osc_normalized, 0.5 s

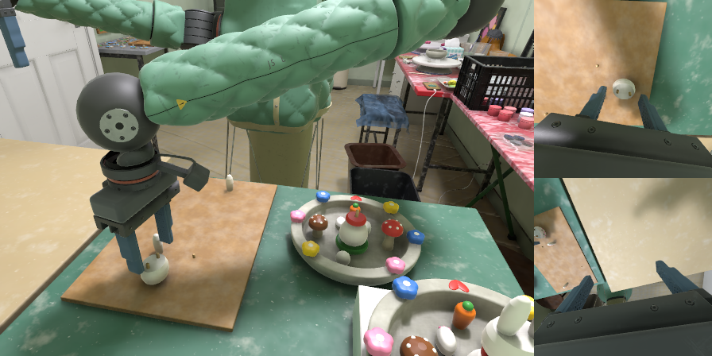R 754 -303 296, 0 0 -100, 0 -100 0, 110. L 876 22 67, 0 0 -100, 99 -13 0, 57. Camera 1185 274 406, -83 -21 -51, -25 97 1

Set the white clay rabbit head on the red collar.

[0.002, 0.000, -0.001, 0.000, 0.000, 0.000, -1.00, 0.006, 0.000, -0.210, 0.000, 0.000, 0.000, -0.03]
